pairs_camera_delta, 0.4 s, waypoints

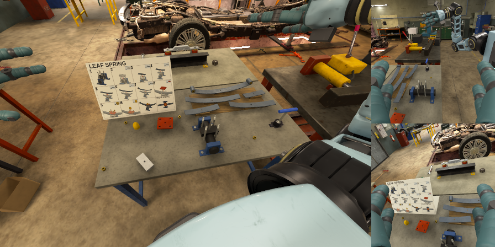R 206 -249 318, -45 -46 77, 88 -11 46, 112, tips 19 -66 131, 19 66 131, -19 66 131, -19 -66 131. L -295 -74 243, 97 -15 21, 25 78 -57, 112, tips 19 66 131, 19 -66 131, -19 -66 131, -19 66 131. Base. Head -30 51. Camera 665, 0 -63 -78

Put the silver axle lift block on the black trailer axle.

R: position x=+0 y=-1 z=+1 rotation rx=+0.0 ry=+0.0 rz=+0.0 | L: position x=+0 y=-1 z=+1 rotation rx=+0.0 ry=-0.1 rz=+0.1 | base forward=+13 left=-47 turn_left=+0.5
